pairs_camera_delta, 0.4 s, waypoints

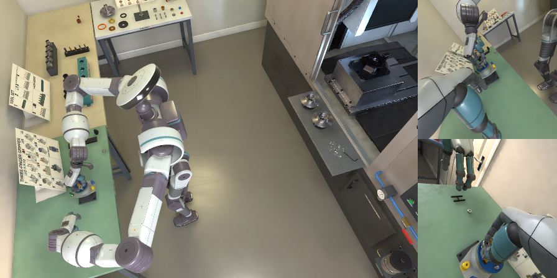R -769 285 1813, 6 54 84, -68 64 -36, 8, tips 21 38 153, 24 78 155, 9 55 79. L -703 486 1641, 4 53 84, 34 79 -51, 108, tips 22 6 153, 30 -122 155, 6 -122 155. Base. Camera 1805, -5 -53 -84

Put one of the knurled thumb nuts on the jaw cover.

R: position x=-1 y=-1 z=-4 rotation rx=+0.0 ry=-0.1 rz=+0.1 grip=-8 thumb thumb_x=+1 thumb_y=+8 thumb_z=-2 index index_x=+1 index_y=-8 index_z=-2 middle middle_x=+0 middle_y=+0 middle_z=+0 | L: position x=+0 y=+0 z=+0 grip=-1 thumb thumb_x=+0 thumb_y=+0 thumb_z=+0 index index_x=+0 index_y=+0 index_z=+0 middle middle_x=+0 middle_y=+0 middle_z=+0 | base forward=+0 left=+0 turn_left=+0.0
